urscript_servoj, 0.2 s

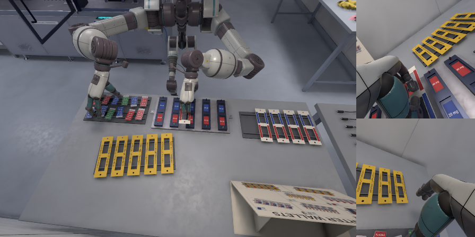R joints 131 54 -78 97 -121 93 -112, 851 -347 160, 0 0 -100, 87 -50 0, 119, tips 21 -14 152, 30 130 154, 6 130 155. L joints 108 30 -59 107 43 -96 56, 808 26 71, 4 1 -100, -100 8 -4, 3, tips 24 -40 134, 27 -72 136, 8 -54 88. Torso joints 274. Base. Camera 1346 13 761, -57 -3 -82, -2 100 -3
servoj([2.2902, 0.9386, -1.3660, 1.6894, -2.1039, 1.6220, -1.9552]) # right
rq_move(0) # right
set_thumb([0.021, -0.014, 0.152]) # right
set_index([0.030, 0.130, 0.154]) # right
set_middle([0.006, 0.130, 0.155]) # right
servoj([1.8792, 0.5159, -1.0292, 1.8600, 0.7567, -1.6688, 0.9719]) # left
rq_move(248) # left
set_thumb([0.024, -0.040, 0.134]) # left
set_index([0.027, -0.072, 0.136]) # left
set_middle([0.008, -0.054, 0.088]) # left
set_torso([0.274])
set_base([0.000, 0.000, 0.0000])

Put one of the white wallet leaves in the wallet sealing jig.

servoj([2.2896, 0.9390, -1.3658, 1.6904, -2.1043, 1.6213, -1.9542]) # right
servoj([1.8960, 0.4084, -1.0715, 1.8358, 0.7161, -1.7078, 1.0354]) # left
rq_move(255) # left
set_thumb([0.024, -0.042, 0.133]) # left
set_index([0.027, -0.070, 0.135]) # left
set_base([0.000, 0.000, -0.0001])
